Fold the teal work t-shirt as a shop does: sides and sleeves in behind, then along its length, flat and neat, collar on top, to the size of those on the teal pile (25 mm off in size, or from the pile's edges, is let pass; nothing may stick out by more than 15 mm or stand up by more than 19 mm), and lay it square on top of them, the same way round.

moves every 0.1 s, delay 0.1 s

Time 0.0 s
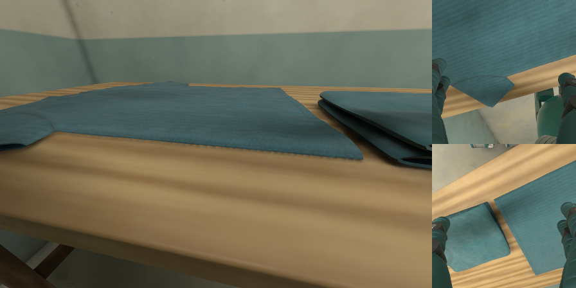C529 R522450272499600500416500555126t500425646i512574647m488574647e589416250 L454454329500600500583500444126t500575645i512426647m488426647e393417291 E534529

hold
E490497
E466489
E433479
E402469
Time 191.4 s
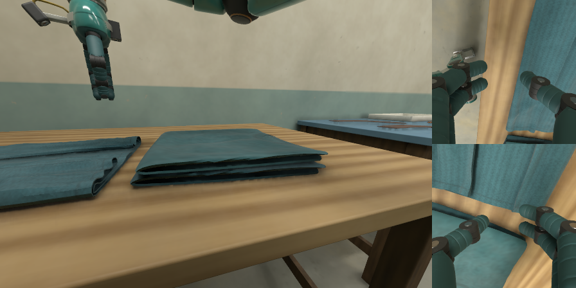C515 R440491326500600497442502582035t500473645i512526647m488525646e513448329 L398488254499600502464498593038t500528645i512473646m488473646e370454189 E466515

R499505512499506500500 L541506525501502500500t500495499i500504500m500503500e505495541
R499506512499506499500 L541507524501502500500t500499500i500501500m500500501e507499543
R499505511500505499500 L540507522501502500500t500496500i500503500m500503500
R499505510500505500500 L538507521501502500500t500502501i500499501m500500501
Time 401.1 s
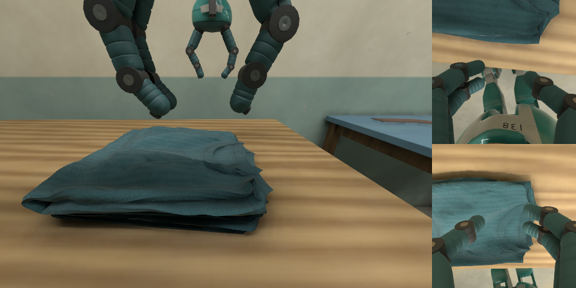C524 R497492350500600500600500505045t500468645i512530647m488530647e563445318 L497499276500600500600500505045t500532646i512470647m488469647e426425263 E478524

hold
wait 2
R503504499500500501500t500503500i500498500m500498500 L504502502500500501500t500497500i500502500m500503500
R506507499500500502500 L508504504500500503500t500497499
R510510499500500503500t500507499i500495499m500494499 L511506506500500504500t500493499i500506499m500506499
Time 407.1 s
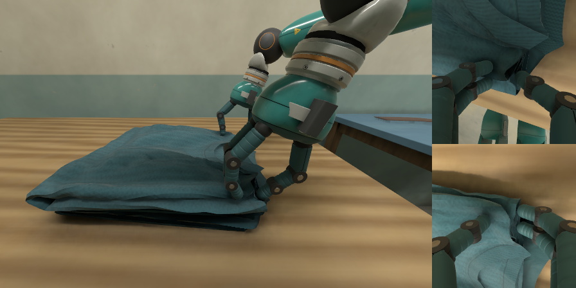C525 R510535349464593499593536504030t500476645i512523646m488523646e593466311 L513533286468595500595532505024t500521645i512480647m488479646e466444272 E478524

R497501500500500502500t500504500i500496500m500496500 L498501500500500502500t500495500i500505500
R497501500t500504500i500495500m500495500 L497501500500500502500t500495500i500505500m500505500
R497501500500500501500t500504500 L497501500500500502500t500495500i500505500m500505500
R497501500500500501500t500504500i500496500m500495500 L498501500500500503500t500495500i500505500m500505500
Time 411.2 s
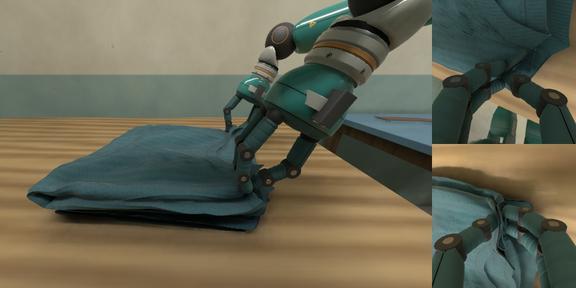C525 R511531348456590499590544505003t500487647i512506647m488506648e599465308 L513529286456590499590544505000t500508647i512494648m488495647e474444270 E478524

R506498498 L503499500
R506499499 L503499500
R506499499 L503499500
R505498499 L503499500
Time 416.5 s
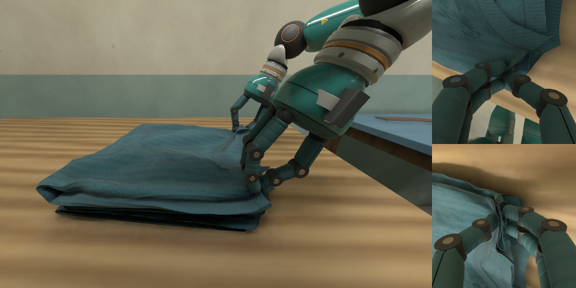C525 R516530347455589499589545505002t500487647i512506647m488506648e603463306 L515529287456590499590544505000t500508647i512494648m488495647e476446269 E478524

R501507499 L501506500
R501506499500500501500 L501505500
R501504499500500501500
L500501500
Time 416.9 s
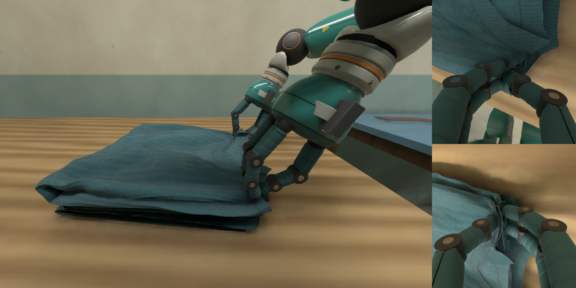C525 R516533346453588499588547505002t500487647i512506647m488506648e603465305 L515532287457590499590543505000t500508647i512494648m488495647e476447269 E478524

hold
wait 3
Lm500511495
R500499501t500511494i500494496m500493496 L501500499501500500500t500490495i500507496m500505497
R501499501500500498500t500497498i500509499m500509499 L502500499t500507498i500491499m500490499
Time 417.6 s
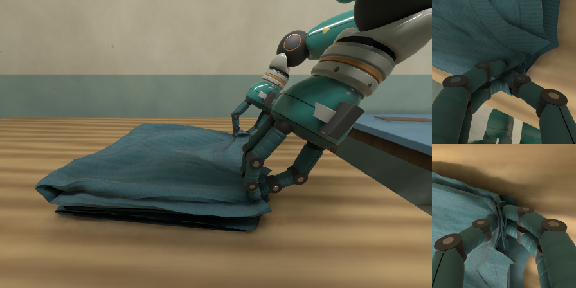C525 R516534346453588499588547505003t500487647i512506647m488506648e604465305 L515532287457590499590543505000t500508647i512494648m488495647e476447269 E478524

R503499500500500497500t500484499i500519500m500521499 L503500500500500498500t500520499i500482499m500482499
R506500500500500495500t500481500i500522500m500523500 L504500500500500496500t500523499i500480499m500479500
R507499501500500494500t500483500i500518500m500518500 L505499500500501495500t500519500i500481500m500481500
R507499500500500494500t500493500i500509500m500509500 L506499500500501495500t500509500i500489500m500489500
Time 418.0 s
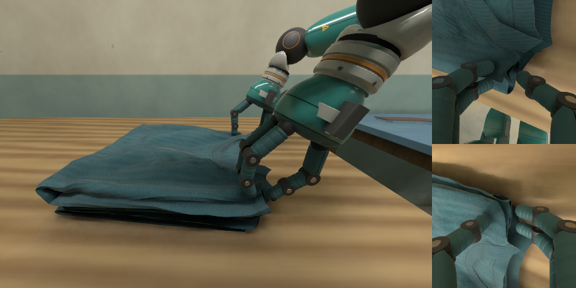C525 R518534346458591499591542505036t500472646i512524647m488525647e603464305 L517532286460592500591540505031t500526645i512478646m488477646e476447269 E478524

R508499500500500493500 L507499501500500495500t500503500
R511498500500500491500t500501500e497492502 L509499500500500494500
R512498500500500490500e495491503 L510499500500500493500
R511497500500500490500 L510498500500500493500
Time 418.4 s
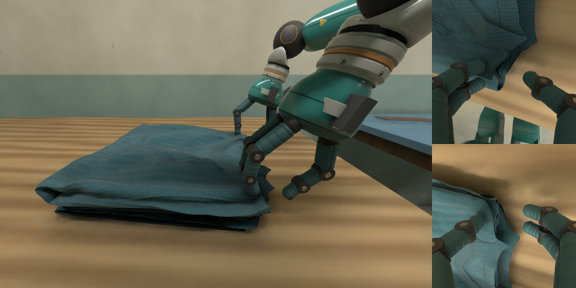C525 R523533346469595499595531505046t500468646i512530647m488531647e602462306 L521532286468595500595532505044t500531645i512470647m488470646e474446270 E478524

R511495500500500491500 L511497500500500493500
R512491501500500492500 L511496500500500493500
R512486501501500492500 L511493500500500493500
R507483500501500493500 L510489500500500493500
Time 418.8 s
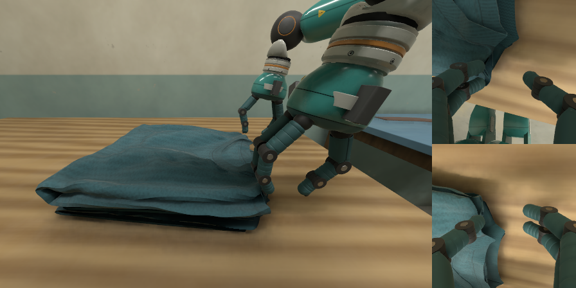C525 R527531346480598499598520505045t500468646i512530647m488531647e601459307 L525531287477597500597523505044t500531645i512470647m488470646e471446271 E478524

R502482500500500494500 L508486500500500493500
R497479501500500495500 L504484500500500494500
R495478501500500495500 L499484500500500495500
R493477501500500495500 L497482499500500495500
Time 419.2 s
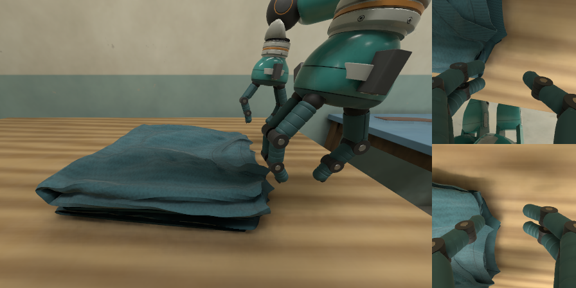C525 R529521347490600500599510505045t500468646i512530647m488531647e599456308 L529524287488599501599512505044t500531645i512470647m488470646e468443271 E478524

R491477501499500496500 L495481499500500496500
R490479501500500497500 L494480499500500497500
R490481502500500497500 L493481499499500497500
R489483502 L493483499499500497500
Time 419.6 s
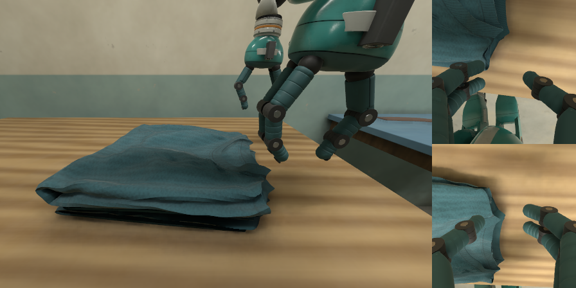C525 R525512347496600500600504505045t500468646i512530647m488531647e594453310 L526515286494600501600506505044t500531645i512470647m488470646e461438271 E478524

R487485501500500499500 L492485499500500498500
R486487501 L491487499500500498500
R485487501500500499500 L490488499
R483488501 L489490499500500499500
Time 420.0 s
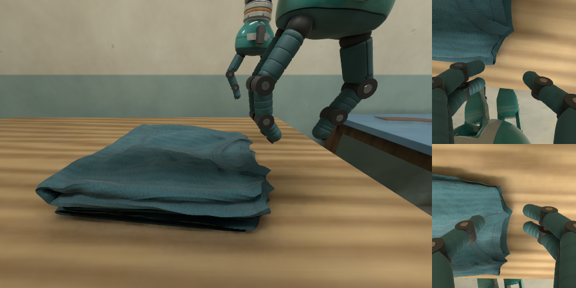C525 R520505348498600500600502505045t500468646i512530647m488531647e588451313 L523509286497600501600503505044t500531645i512470647m488470646e454434271 E478524

R482488501500500499500 L487490500500499499500
R482490501 L486491499
R482491501500500499500 L486492499499500499500
R482492501 L486493499
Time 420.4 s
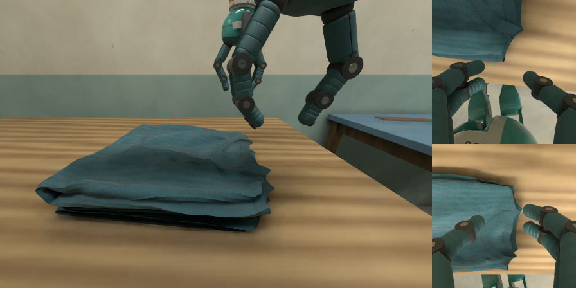C525 R512500348499600500600501505045t500468646i512530647m488531647e580450315 L517505285498600501600501505044t500531645i512470647m488470646e448431270 E478524

R482493501 L485494499
R482494501 L486495499500500500500
R483495501e483494503 L487496499
R485496500 L488497500e488494496
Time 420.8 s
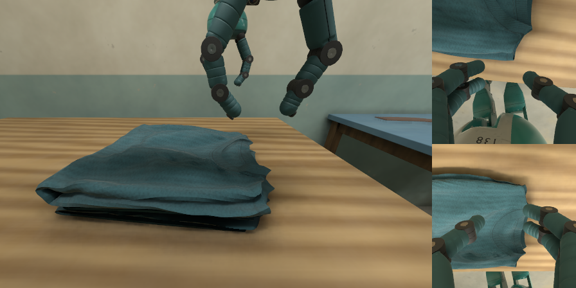C525 R504497348499600500600501506045t500468646i512530647m488531647e572449317 L511502285499600500600501505044t500531645i512470647m488470646e441430269 E478524

R486497500 L489497499500500500500
R488497501 L490497499
R489498501 L491499499
R491498501 L493499500
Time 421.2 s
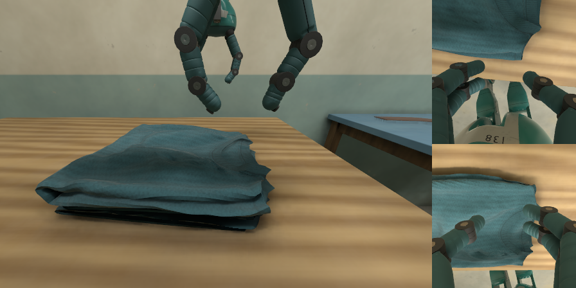C525 R499496348500600500600500506045t500468646i512530647m488531647e567447318 L507501285499600501600501505044t500531645i512470647m488470646e436428268 E478524

R494499500 L495499500
R497500500
hold
R500500500500500499500 L500500500
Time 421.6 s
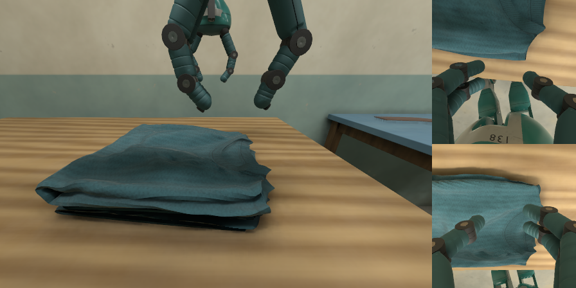C525 R496495349500600500600501505045t500468646i512530647m488531647e564447318 L504501285499600501600501505044t500531645i512470647m488470646e434427267 E478524

hold
hold
R496503502t500496500i500504500m500504500 L498502498t500505500i500496500m500496500
R491505505t500488500i500513500m500512500 L496505495t500513500i500487500m500487500
